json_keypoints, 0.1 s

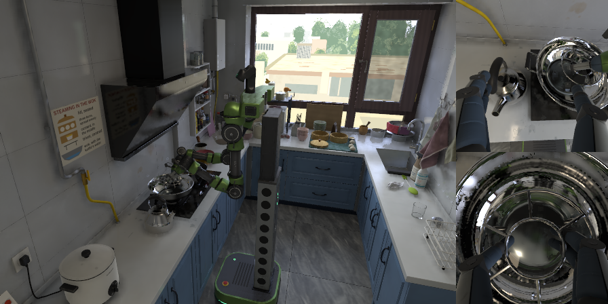R 621 -3 366, 36 11 -93, 25 -97 -2, 56, tips 0 -38 145, 12 37 147, -12 34 146. L 501 193 512, 67 -5 -74, -7 -100 0, 126, tips 0 75 145, 12 -74 147, -12 -74 147. Base. Camera -351 1814 1437, 26 -89 -38, -96 -28 0
{"right": {"points": [578.3, -16.5, 477.0, 611.7, 34.0, 366.6, 630.9, -39.5, 365.0], "thumb": [0.0, -37.7, 145.1], "index": [11.5, 37.2, 146.7], "middle": [-11.5, 33.8, 146.3]}, "left": {"points": [421.4, 199.1, 601.7, 496.2, 120.2, 512.8, 506.5, 265.9, 512.2], "thumb": [0.0, 75.2, 145.3], "index": [11.5, -74.3, 147.0], "middle": [-11.5, -74.4, 147.1]}, "base": [0.0, 0.0, 0.000]}

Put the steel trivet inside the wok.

{"right": {"points": [578.4, -16.4, 444.3, 613.6, 26.9, 333.7, 629.0, -32.2, 332.4], "thumb": [0.0, -33.4, 145.4], "index": [11.5, 31.7, 146.3], "middle": [-11.5, 31.5, 146.2]}, "left": {"points": [421.4, 199.0, 601.6, 496.4, 120.1, 512.8, 506.7, 265.8, 512.2], "index": [11.5, -74.2, 147.1], "middle": [-11.5, -74.5, 147.0]}, "base": [0.1, 0.0, 0.000]}
